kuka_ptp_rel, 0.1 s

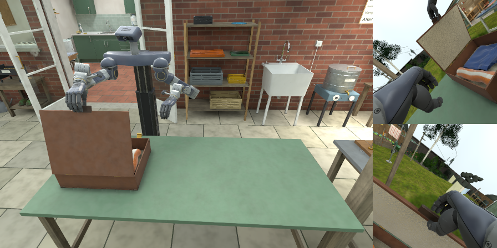R joints 4 99 -54 36 47 -61 21, 779 -57 1289, 37 11 -92, 92 12 38, 27, tips 15 25 125, 21 67 125, 4 68 125, -12 68 122, -28 70 109. L joints 96 56 -80 120 67 -50 -10, 474 292 1083, 46 -9 -88, -81 36 -46, 30, tips 15 -24 124, 21 -70 125, 4 -69 125, -12 -70 121, -27 -72 109. Torso joints 635. Base. Camera 1637 547 1744, -85 -8 -52, -8 100 -2

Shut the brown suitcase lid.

R: PTP_REL {A1 0.12, A2 -0.01, A3 0.00, A4 0.31, A5 -0.04, A6 -0.14, A7 0.15}
R: GRIP(25.8)
L: PTP_REL {A1 0.18, A2 -0.02, A3 -0.01, A4 0.15, A5 0.07, A6 -0.03, A7 -0.04}
L: GRIP(30.4)
